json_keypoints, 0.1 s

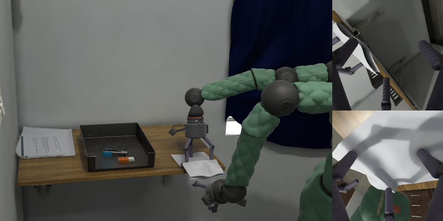R 586 99 865, -18 16 -97, 72 -65 -24, 102. L 477 216 809, 62 -63 -47, -33 33 -88, 102. Camera -119 1610 1591, 47 -83 -30, -86 -50 4
{"right": {"points": [606.9, 80.2, 982.0, 541.6, 138.7, 879.9, 629.6, 59.3, 851.0]}, "left": {"points": [402.2, 292.0, 865.7, 456.5, 236.8, 755.5, 496.7, 196.1, 863.2]}}

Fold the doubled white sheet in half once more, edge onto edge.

{"right": {"points": [619.6, 65.7, 983.4, 552.1, 127.3, 887.6, 631.8, 57.2, 851.8]}, "left": {"points": [402.6, 291.9, 865.6, 456.8, 236.8, 755.4, 497.0, 196.1, 863.1]}}
